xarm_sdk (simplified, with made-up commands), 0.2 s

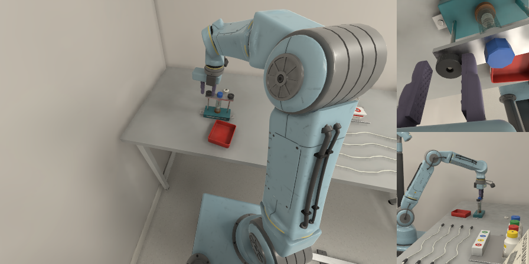R 499 245 125, 0 0 -100, -11 -99 0, 33. Camera 13 200 490, 60 12 -79, 20 -98 0
arm.set_servo_cartesian([499.0, 244.6, 124.5, -179.9, -0.3, -6.5])
arm.set_gripper_position(393)

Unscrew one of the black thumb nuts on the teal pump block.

arm.set_servo_cartesian([496.4, 242.2, 123.5, -179.9, -0.3, -13.5])
